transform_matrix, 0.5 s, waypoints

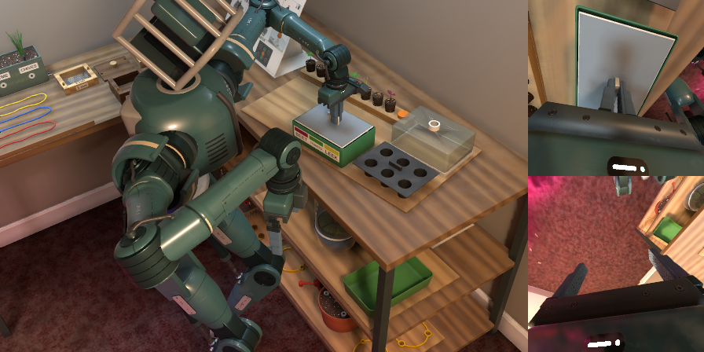R 344 -234 301, 0 0 -100, 0 100 0, 110. L 308 395 108, 0 0 -100, -50 -87 0, 7. Base. Camera 617 -1012 1191, -27 69 -67, 95 31 -7
right matrix: -1.000 0.000 0.000 0.344 0.000 1.000 0.000 -0.234 0.000 0.000 -1.000 0.301; gripper: 0.110
left matrix: 0.867 -0.499 0.002 0.308 -0.499 -0.867 0.002 0.395 0.001 -0.003 -1.000 0.108; gripper: 0.007
base: 0.000 0.000 0.000

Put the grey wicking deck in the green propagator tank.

left matrix: 0.865 -0.502 0.001 0.309 -0.502 -0.865 -0.006 0.396 0.004 0.005 -1.000 0.062; gripper: 0.005
